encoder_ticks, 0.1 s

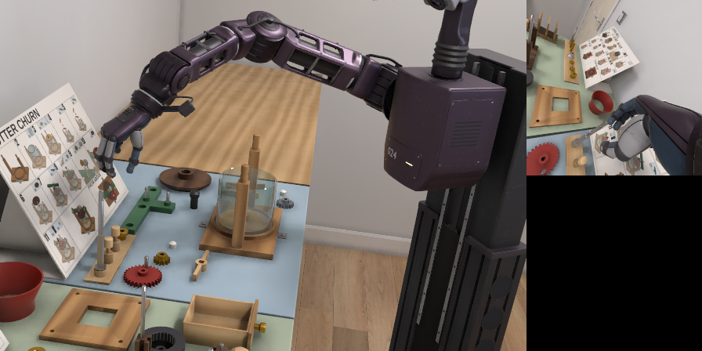R joints 111 21 -125 63 103 -40 26, 683 -92 221, 5 1 -100, 96 27 5, 26, tips 12 20 104, 20 59 105, 5 58 105, -9 34 55, -18 33 50. Torso joints 695. Base. Camera 947 1052 710, -41 -83 -38, -91 40 10
3315,2282,629,2764,3224,1593,2349,26,12,20,104,20,59,105,5,58,105,-9,34,55,-18,33,50,695,0,0,2048

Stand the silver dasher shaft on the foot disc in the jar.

3272,2209,651,2635,3193,1542,2419,26,12,20,104,20,59,105,5,58,105,-9,34,55,-17,33,50,694,0,0,2048
